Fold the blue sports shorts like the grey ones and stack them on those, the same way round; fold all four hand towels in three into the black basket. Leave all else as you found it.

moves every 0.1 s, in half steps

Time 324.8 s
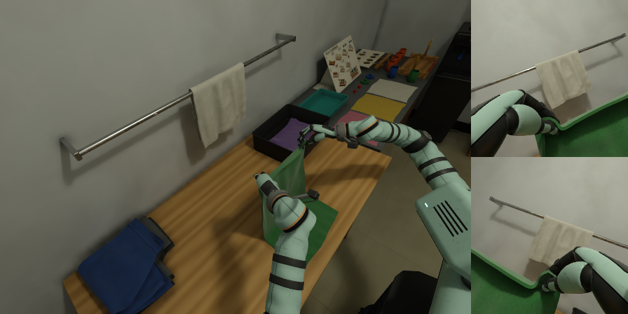C543 R548638409434574492436449558000t510540604i517548606m504550606e656652418 L511638369502575567564550442000t511460604i518453606m504450607e514652261

R488512514 L487510511
R494504507 L495502505
R500498500500500500500
hold
hold
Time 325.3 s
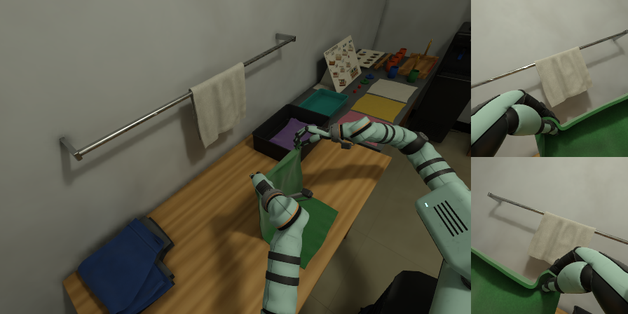C543 R546641411434575492436450558000t510540604i517548606m504550606e655653418 L509640371502575566564550442000t511460604i518453606m504450607e513653262

hold
hold
hold
hold
hold
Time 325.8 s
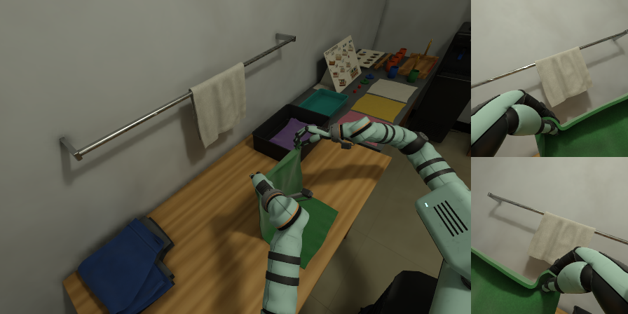C543 R546641411434575492436450558000t510540604i517548606m504550606e655653418 L509640371502575567564550442000t511460604i518453606m504450607e513653262

hold
hold
R499502504 L498504501498500500500
R493510511499500498500 L492512508
R485522517e490504499 L486520515497500497500
R480530522499502496500e484512500 L480528520
